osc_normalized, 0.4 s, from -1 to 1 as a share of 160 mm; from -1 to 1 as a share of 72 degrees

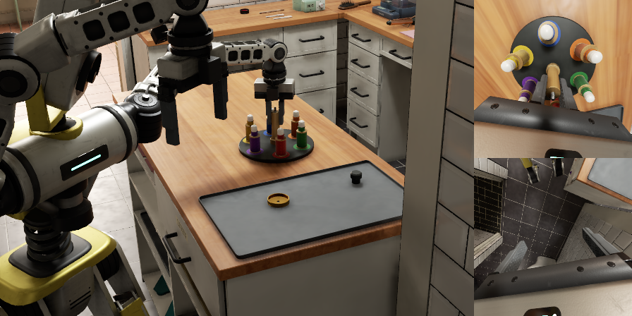R 404 5 432, 0 0 -100, 0 100 0, 110. L 36 762 89, 0 0 -100, 91 42 0, 23. Base. Camera 1071 -747 848, -56 71 -43, 80 60 -5

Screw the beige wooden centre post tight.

[0.000, 0.000, 0.000, 0.000, 0.000, 0.000, -1.00, 0.000, 0.000, 0.000, 0.000, 0.000, -0.415, 0.75, 0.000, 0.000, 0.000]
